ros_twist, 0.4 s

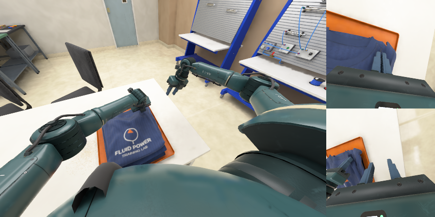R 575 -313 151, 24 27 -93, 0 -96 -28, 38. L 600 -115 71, 48 -8 -88, 2 -99 10, 4. Base. Camera 102 -34 581, 62 -30 -72, -43 -90 0

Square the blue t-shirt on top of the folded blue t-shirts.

right_twist: {linear: {x: 0.000, y: 0.000, z: 0.000}, angular: {x: 0.00, y: 0.00, z: 0.00}}
right_gripper: {position: 0.038}
left_twist: {linear: {x: -0.016, y: 0.008, z: 0.029}, angular: {x: -0.04, y: -0.08, z: 0.00}}
left_gripper: {position: 0.001}
cmd_vel: {linear: {x: 0.000, y: 0.000}, angular: {z: 0.000}}
